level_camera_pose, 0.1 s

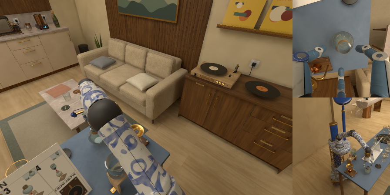R -296 624 547, -7 100 -2, -16 1 99, 84, tips 0 -50 147, 43 25 146, -43 25 146. Base. Camera 1622, 0 62 78, 100 0 0
R426656387493600498484501599084t500500500i500500500m500500500 B500500500

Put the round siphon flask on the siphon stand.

R422660386497600499484501599083m501500500
